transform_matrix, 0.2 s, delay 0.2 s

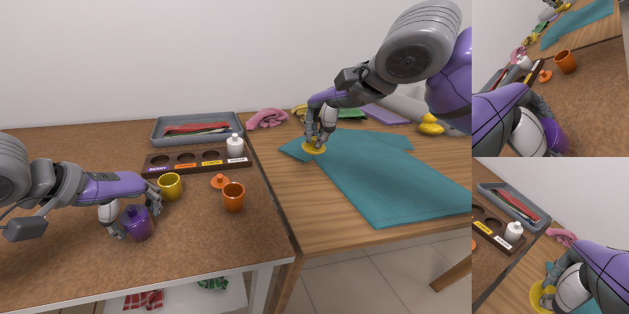R 539 -262 152, 3 0 -100, 100 4 3, 8, tips 15 33 125, 22 56 125, 4 56 125, -12 51 122. L 483 125 43, 2 -2 -100, -64 77 -2, 55, tips 15 -11 125, 21 -80 125, 4 -81 125, -13 -82 122. Base. Head -11 35. Camera 213 -17 366, 80 -16 -58, -20 -98 0
right matrix: -0.042 0.999 0.027 0.539 0.999 0.042 -0.002 -0.262 -0.003 0.027 -1.000 0.152; gripper: 0.008; thumb: 0.015 0.033 0.125; index: 0.022 0.056 0.125; middle: 0.004 0.056 0.125; ring: -0.012 0.051 0.122
left matrix: -0.768 -0.640 0.016 0.483 -0.640 0.768 -0.019 0.125 0.000 -0.025 -1.000 0.043; gripper: 0.055; thumb: 0.015 -0.011 0.125; index: 0.021 -0.080 0.125; middle: 0.004 -0.081 0.125; ring: -0.013 -0.082 0.122
base: 0.000 0.000 0.000
head: -0.200 0.619

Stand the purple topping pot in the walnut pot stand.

right matrix: -0.042 0.999 0.027 0.539 0.999 0.042 -0.002 -0.262 -0.003 0.027 -1.000 0.153; gripper: 0.000; thumb: 0.017 0.044 0.121; index: 0.021 0.047 0.122; middle: 0.004 0.053 0.124; ring: -0.012 0.050 0.122
left gripper: 0.047; index: 0.021 -0.072 0.125; middle: 0.004 -0.073 0.125; ring: -0.013 -0.073 0.122
